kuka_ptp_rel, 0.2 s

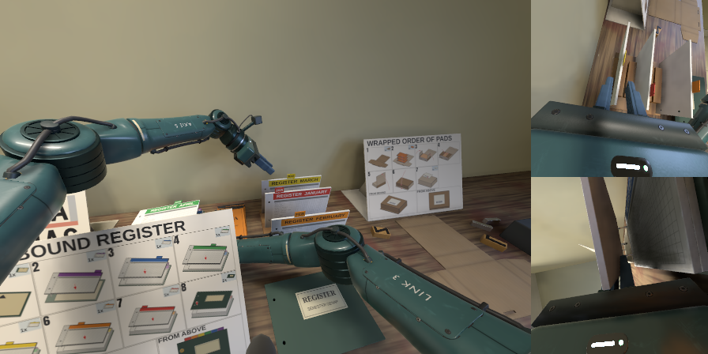R joints 66 -12 -108 58 102 19 -117, 490 304 55, 39 92 -9, 1 -10 -99, 5. L joints 104 13 -113 52 -30 56 -61, 624 -23 208, 10 -69 -71, -99 -14 0, 24. Torso joints 345. Base. Camera 119 -2 494, 84 -2 -54, -2 -100 0

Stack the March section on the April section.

R: PTP_REL {A1 -0.08, A2 -0.05, A3 -0.07, A4 -0.13, A5 -0.25, A6 0.06, A7 0.24}
R: GRIP(0.2)
